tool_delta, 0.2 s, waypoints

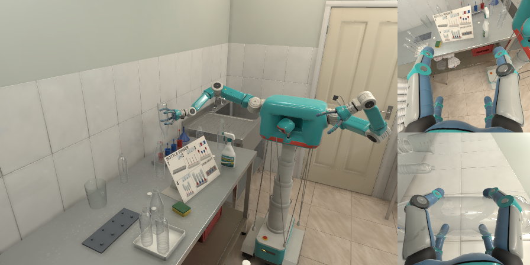R -239 654 1834, -88 2 -48, -37 -67 65, 94, tips 0 -53 123, 53 0 123, 0 54 123, -53 0 123. L 674 507 1363, -69 67 28, 6 -34 94, 126, tips 0 73 123, 73 0 123, 0 -73 123, -73 0 123. Base. Camera 1041, 1 39 92, 100 -1 0

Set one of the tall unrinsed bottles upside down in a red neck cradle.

R464518506500500499485t500507500i487496500m501490500r512496500 L500500500 B499500500
